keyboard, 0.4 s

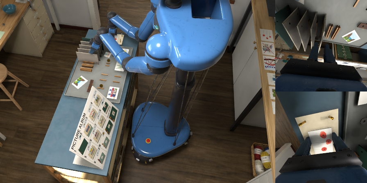R -190 1485 1496, 0 100 0, -16 0 -99, 71. L -331 1353 1227, -47 88 8, -16 0 -99, 22. Base. Camera 1510, 0 84 54, 100 -1 0

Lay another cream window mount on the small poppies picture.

R> z10 L> a2 f3
